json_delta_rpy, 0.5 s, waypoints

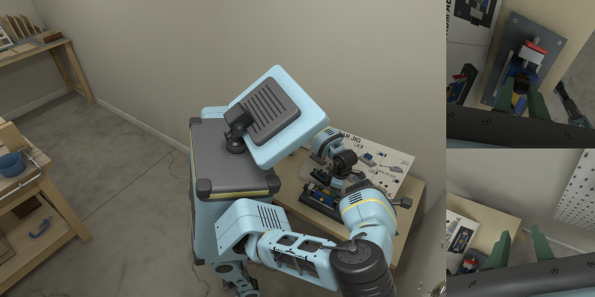R 459 -259 324, 63 -14 -77, -23 -97 -1, 34. L 461 49 107, 0 0 -100, -59 -81 0, 23. Base. Camera -102 -642 1125, 8 72 -69, 99 -15 -5

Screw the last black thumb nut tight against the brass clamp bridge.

{"right": {"position": {"x": 0.0, "y": -0.1, "z": 0.0}}, "left": {"rotation": {"roll": 0.0, "pitch": 0.0, "yaw": -62.1}, "grip": 0.12}, "base": {"forward": -0.1, "left": 0.0, "turn_left": 0.0}}
